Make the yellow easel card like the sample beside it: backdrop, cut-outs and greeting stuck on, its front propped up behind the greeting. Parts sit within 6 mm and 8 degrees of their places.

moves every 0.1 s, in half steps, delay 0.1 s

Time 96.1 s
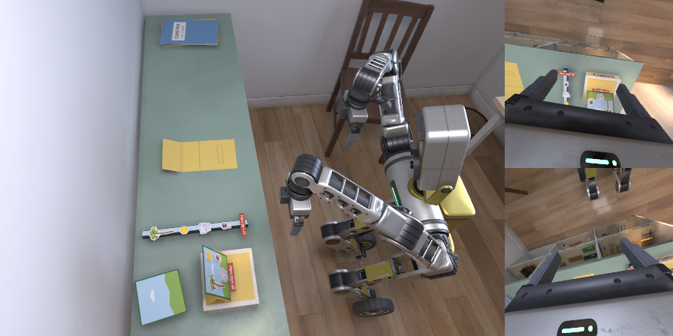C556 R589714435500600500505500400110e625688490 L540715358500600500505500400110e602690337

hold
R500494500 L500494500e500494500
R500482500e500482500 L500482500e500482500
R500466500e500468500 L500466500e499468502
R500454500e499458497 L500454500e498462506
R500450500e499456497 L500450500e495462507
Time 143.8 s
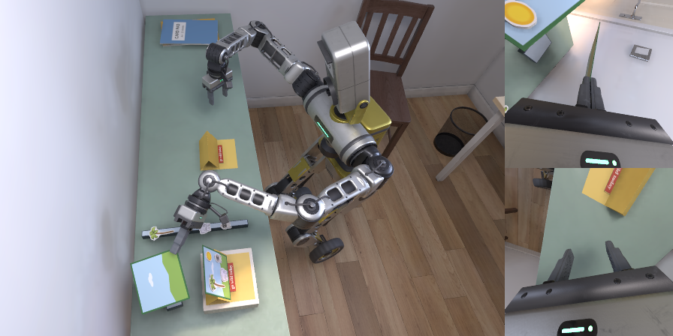C556 R480747498500600500429500430060e516712557 L461728334459542419481409462000e552719362

L529446508
L515472506
L504492502
hold
hold
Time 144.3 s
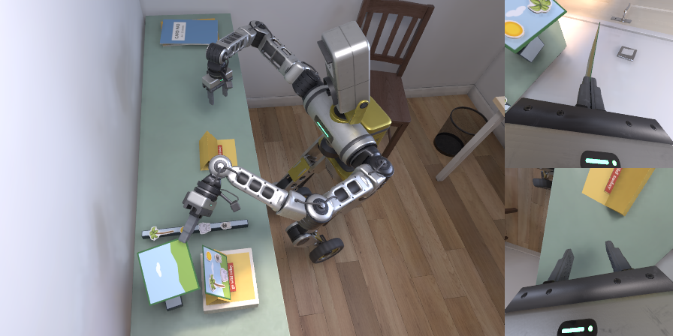C556 R480747498500600500429500430060e516712557 L467716336459543420481410462000e555714359

hold
B500500505
B500500514
B500500525
R499500497500498500500 L502500496 B500500535
B500500544
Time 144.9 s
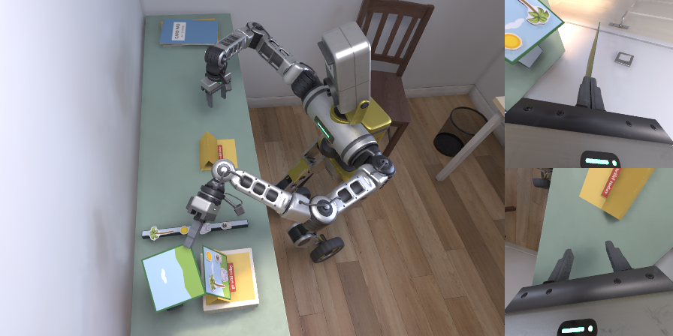C556 R479747493500600500432500427060e512712554 L472716331462542418482409461000e559714358

B500500552
B500500559
L503500499 B500500565
B500500570
L501500498500498500500 B500500575
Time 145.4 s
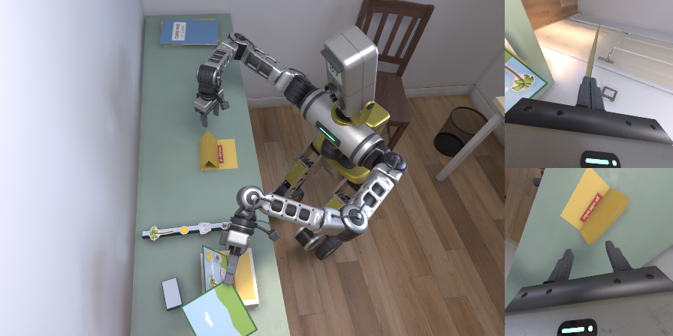C556 R474747467500600500449500414060e494712533 L502716306480543412491409459000e582714351

R501500498 L500500500 B500500577
B500500578
B500500578
B500500577
B500500574
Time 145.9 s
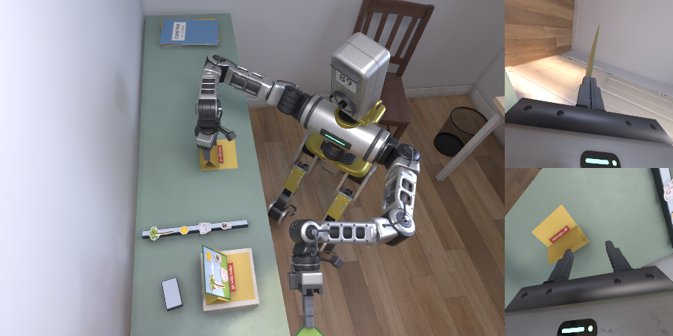C556 R478747429500600500477500403060e477712498 L551716284507543410504410458000e614714350

B500500570
B500500564
B500500558
R499500502 B500500551
L497500501 B500500542
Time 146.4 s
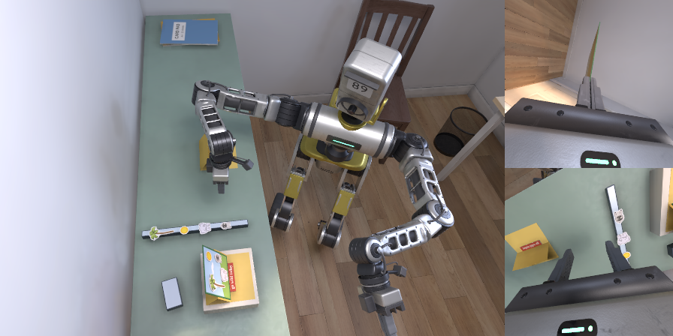C556 R490747398500600500503500400060e472712465 L599716277530543415514410460000e642714357

B500500533
R497500501 B500500523
L498500499 B500500513
R497500501
R499500502
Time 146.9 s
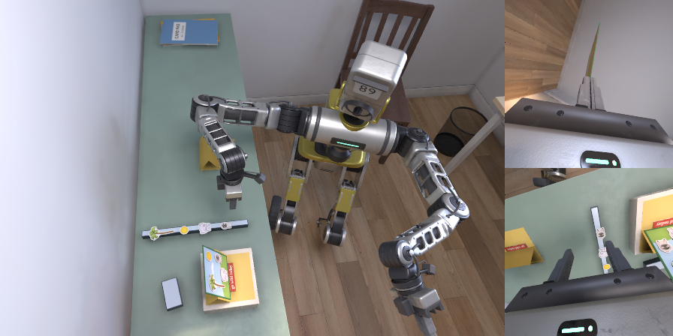C556 R498747386500600500514500401060e472712450 L619716278540543419519410462000e653714363

hold
L500500500
hold
hold
R487490495500498500500 L481496514497512501500
R471486486500496500500 L459494530493524501500
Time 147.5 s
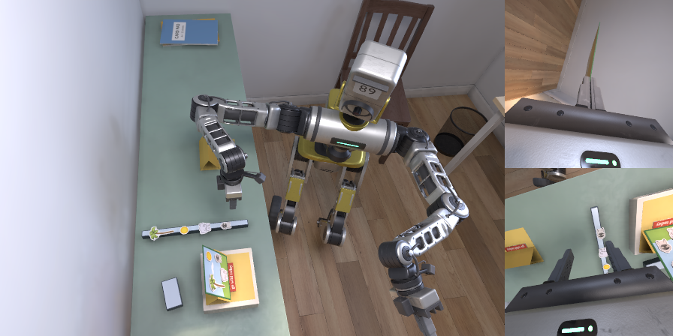C556 R498747386500600500514500401060e472712450 L619716278540543419519409462000e653714363

R454506476500496500500 L440506550490526502500
R438532467500496500500 L427522565492526503500
R434548466500496500500 L421532569493526501500
R440556468500496500500 L421534569491526501500
R444564472500496500500 L421538569491526501500e494520498
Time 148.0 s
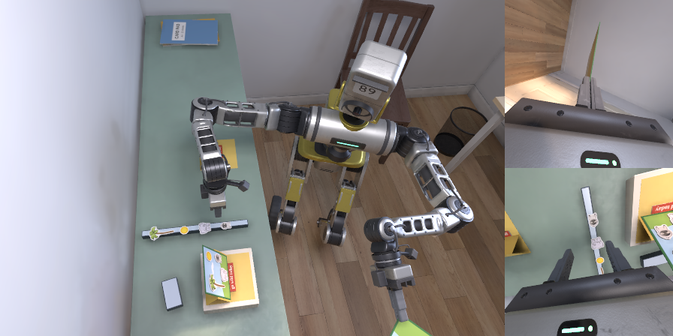C556 R484752379500600500518500402060e472714448 L602719292518537409512407465000e659719362

R450566474499496502500 L419540568490526502500e490516498
R466558483499496502500 L422540567490526502500e484520497
R482546490498496499500 L424540568491526501500
R493528497 L424542568491526501500
L424542568490526502500
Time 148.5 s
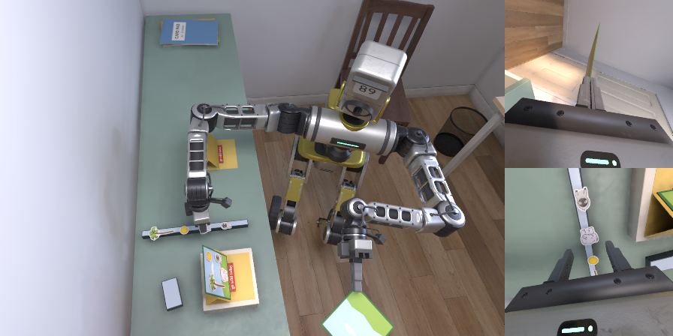C556 R473768374501600500522500402060e472717446 L581730311494528404505404472000e655725361

R500500500499500502500 L424544568488526502500
R501498498 L424544568488526502500
L425546568488526502500
L425546568488526502500e458524506
L426548567488526502500e455524509
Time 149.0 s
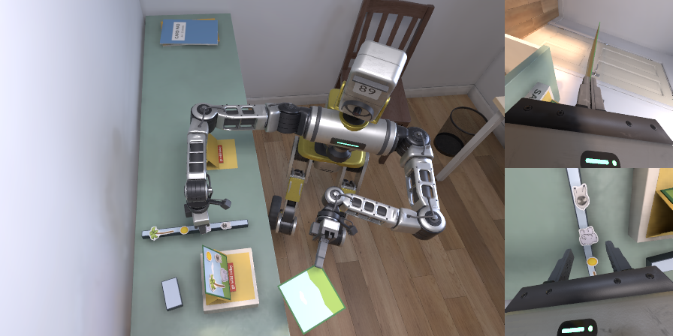C556 R473769374500600500522500402060e472718446 L559742330470517406501402482000e645733362

L428550567487526501500e454526511
L431554566487524501500e453532515
L432554563488524502500e456532516
L446550551488526503500e473526512
L464542535488524503500
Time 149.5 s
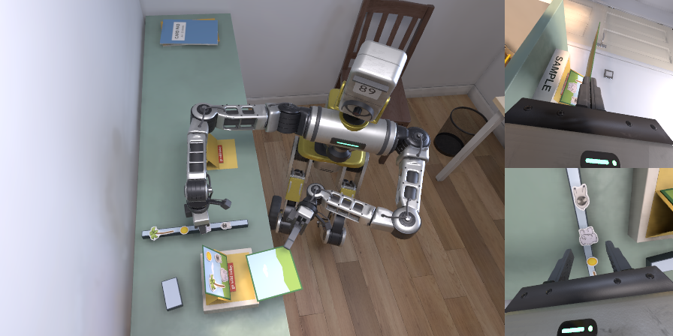C556 R473769374500600500522500402060e472718446 L540756349449506414499400494000e632741365

L482524516493514501500
hold
L500500500
hold
R500504500
R500522500500498500500
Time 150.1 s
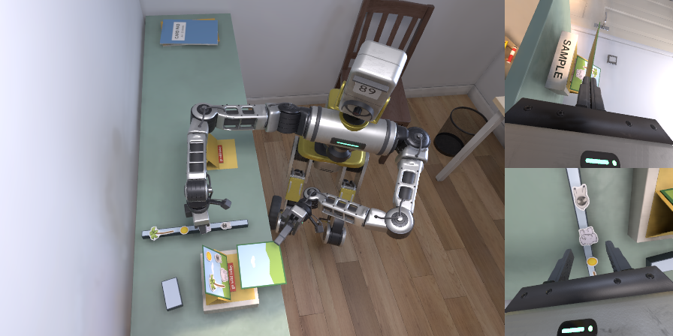C556 R473769374500600500522500402060e472718446 L535762354439500421500400500000e631744367

R499540502
R499548502500496500500
R500548500
R500536500500498500500
R499520502
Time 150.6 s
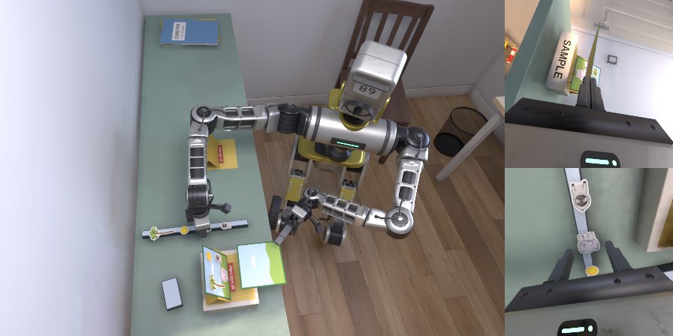C556 R473779374500600500524500403060e471720446 L535762354439500421500400499000e631744367

hold
hold
R501500498500500500476
hold
R500500500
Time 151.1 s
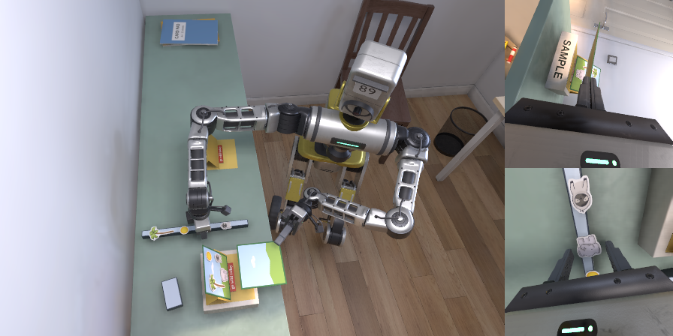C556 R473781374500600500525500403048e471721446 L535762354439500421500400499000e631744366

hold
hold
R500500500500500500494
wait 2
R500488500
R500474500e501488503
R503460499e502482501
R509448495
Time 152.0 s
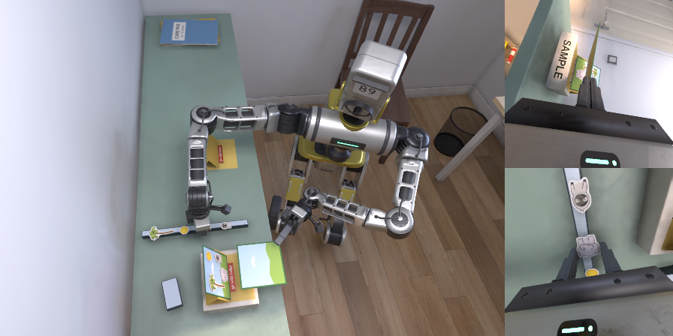C556 R473778374500600500525500403040e471720446 L535762354439500421500400499000e631744366

R524434484
R541424476
R553424468500502500500
R561432463
R570442458
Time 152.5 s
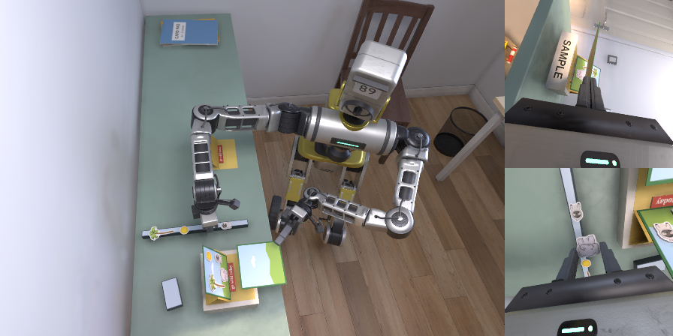C556 R481760369500600499524499403040e474714440 L535762354439500421500400499000e631744367

R573448455e532460446
R576456454
R579462453500502500500
R581472452
R584480451
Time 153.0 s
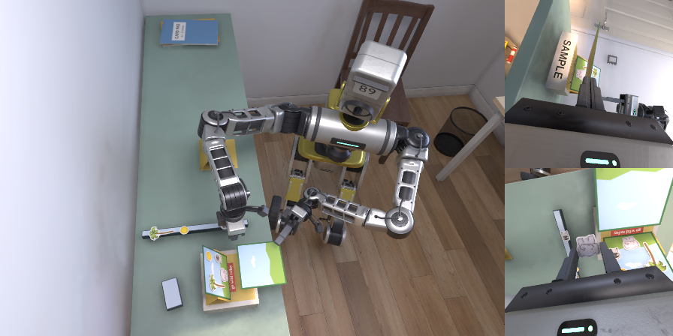C556 R502746356500600500523500403040e482704425 L535762354439500421500400499000e631744367

R585490449
R585504449
R579526453500502500500
R567546461
R541554474e522516474
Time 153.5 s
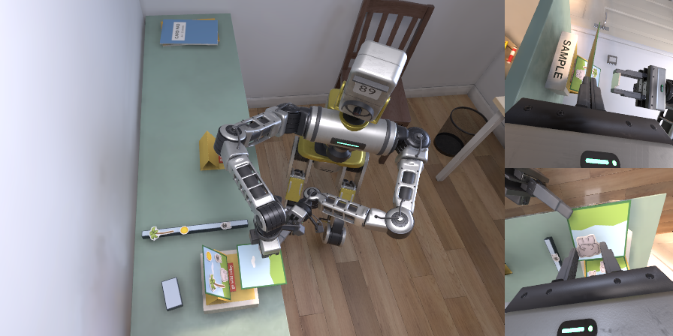C556 R525746343500600501523501403040e497702408 L535762354439500421500400499000e631744367

R518550488e507512490
R506530496
hold
hold
hold
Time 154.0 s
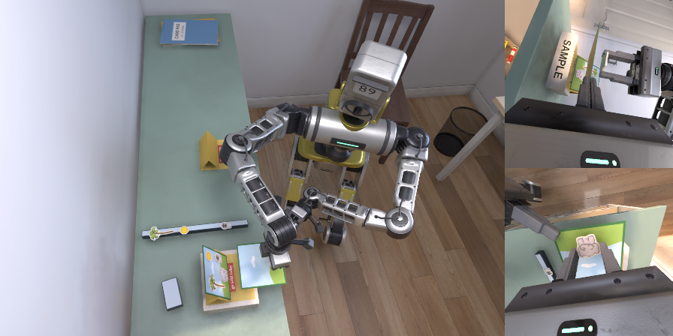C556 R531756339500600500522500402040e500705404 L535762354439500421500400499000e631744367

hold
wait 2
R499518497
R497534497498500499500
R497532497
R499518497
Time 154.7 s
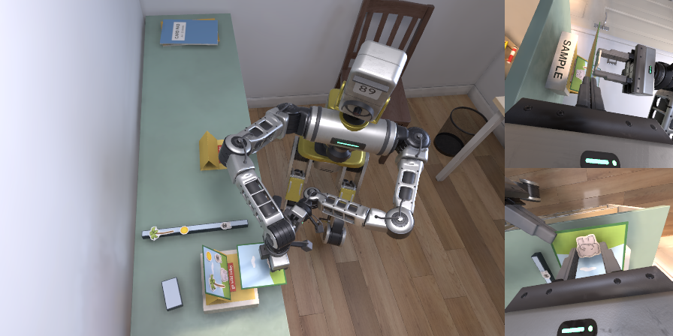C556 R530761338500600499522499403040e499706404 L535762354439500421500400499000e631744366

hold
R500502500501500498510
R500500500501500498509
hold
L500500500498500499500
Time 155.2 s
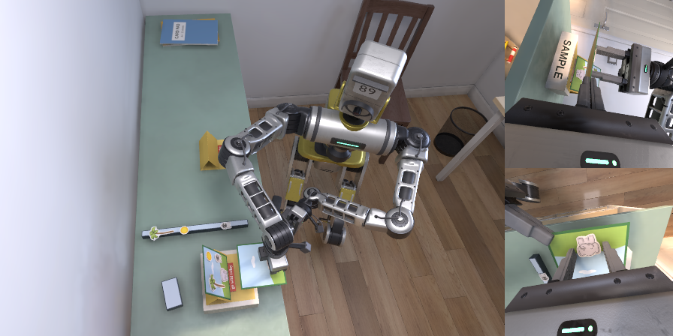C556 R530762338501600500522500402049e499708403 L535762354439500421500400499000e631744366

hold
hold
R500492500
R500484500
hold
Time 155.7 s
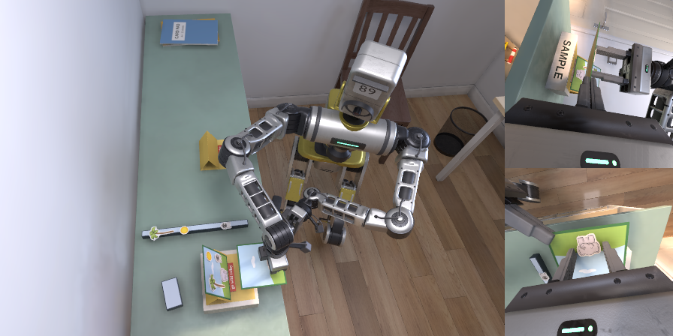C556 R530761338501600500522500403049e499707403 L535762354439500421500400500000e631744367

R500496500
hold
R500500500500500500460
R500500500500500500460
R500500500500500500470
hold
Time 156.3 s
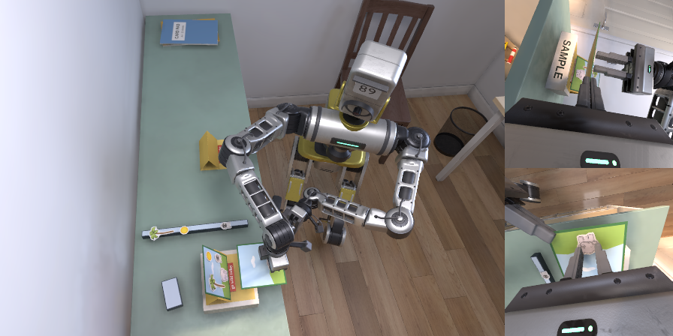C556 R530760338501600500522500403009e499707404 L535762354439500421500400500000e631744367

R502502501
R506506502
R507510503
R508510501
R506508500
